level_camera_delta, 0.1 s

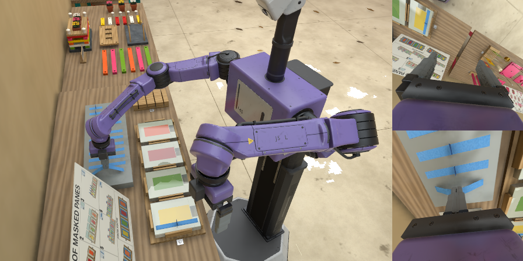R -349 1004 869, -4 100 -1, 97 4 23, 1. L 44 630 416, 0 100 0, 50 0 -87, 94. Base. Camera 1054, 2 68 73, 100 -2 0

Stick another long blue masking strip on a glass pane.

R516464500501500496499 L500500500 B500500500
